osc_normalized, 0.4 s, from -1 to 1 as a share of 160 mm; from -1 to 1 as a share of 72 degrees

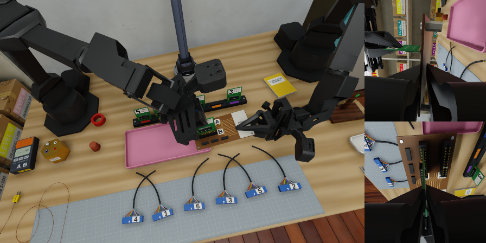R 343 -8 185, -1 54 -84, -100 0 1, 0. L 351 83 129, -1 -100 -3, 1 3 -100, 2. Camera 576 -63 573, -54 1 -84, 18 98 -11

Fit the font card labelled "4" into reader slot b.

[0.000, -0.001, -0.018, 0.001, -0.002, 0.001, 1.00, 0.000, -0.003, -0.004, -0.026, 0.001, 0.001, 1.00]
